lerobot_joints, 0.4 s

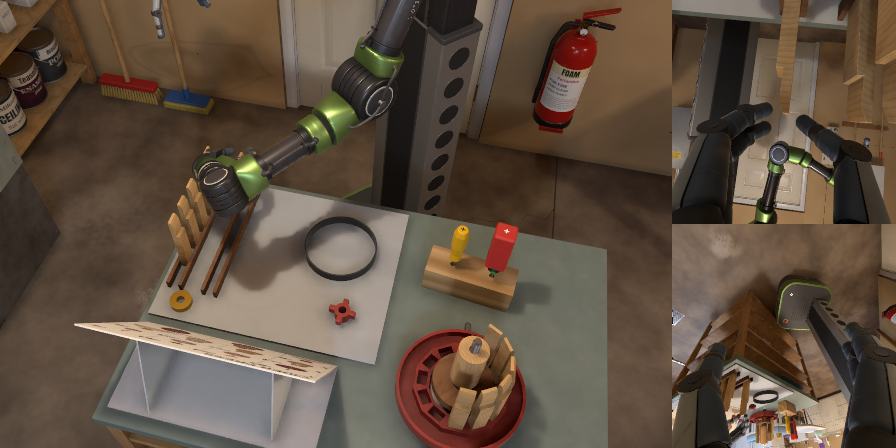R joints 40 0 115 36 -102 144, 389 -379 230, -19 25 -95, -96 -27 12, 126, tips 0 -75 146, 12 74 147, -12 74 147. L joints 5 18 64 65 -97 150, 466 87 180, -67 -55 -50, 65 -76 -3, 26, tips 0 22 146, 12 -21 147, -12 -21 146. Torso joints 837. Base. Camera 802 1046 1233, -32 -51 -80, -85 52 0
{"right_j1.pos": 39.6, "right_j2.pos": -0.1, "right_j3.pos": 114.6, "right_j4.pos": 36.4, "right_j5.pos": -102.4, "right_j6.pos": 143.7, "right_grip.pos": 100, "right_thumb_x.pos": 0.0, "right_thumb_y.pos": -74.9, "right_thumb_z.pos": 145.6, "right_index_x.pos": 11.5, "right_index_y.pos": 73.7, "right_index_z.pos": 146.7, "right_middle_x.pos": -11.5, "right_middle_y.pos": 73.7, "right_middle_z.pos": 146.7, "left_j1.pos": 5.1, "left_j2.pos": 18.3, "left_j3.pos": 64.4, "left_j4.pos": 65.0, "left_j5.pos": -96.9, "left_j6.pos": 150.0, "left_grip.pos": 21, "left_thumb_x.pos": 0.0, "left_thumb_y.pos": 22.1, "left_thumb_z.pos": 145.6, "left_index_x.pos": 11.5, "left_index_y.pos": -20.9, "left_index_z.pos": 146.9, "left_middle_x.pos": -11.5, "left_middle_y.pos": -21.3, "left_middle_z.pos": 146.3, "t1.pos": 837.1, "forward.pos": 0.0, "left.pos": 0.0, "turn_left.pos": 0.0}

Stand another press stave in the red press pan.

{"right_j1.pos": 39.6, "right_j2.pos": -0.1, "right_j3.pos": 114.6, "right_j4.pos": 36.4, "right_j5.pos": -102.4, "right_j6.pos": 143.7, "right_grip.pos": 100, "right_thumb_x.pos": 0.0, "right_thumb_y.pos": -74.8, "right_thumb_z.pos": 145.6, "right_index_x.pos": 11.5, "right_index_y.pos": 73.6, "right_index_z.pos": 146.8, "right_middle_x.pos": -11.5, "right_middle_y.pos": 73.6, "right_middle_z.pos": 146.8, "left_j1.pos": 5.3, "left_j2.pos": 18.4, "left_j3.pos": 64.3, "left_j4.pos": 64.9, "left_j5.pos": -97.0, "left_j6.pos": 149.9, "left_grip.pos": 20, "left_thumb_x.pos": 0.0, "left_thumb_y.pos": 21.8, "left_thumb_z.pos": 145.5, "left_index_x.pos": 11.5, "left_index_y.pos": -21.5, "left_index_z.pos": 146.9, "left_middle_x.pos": -11.5, "left_middle_y.pos": -21.4, "left_middle_z.pos": 146.3, "t1.pos": 837.1, "forward.pos": 0.0, "left.pos": 0.1, "turn_left.pos": 0.0}
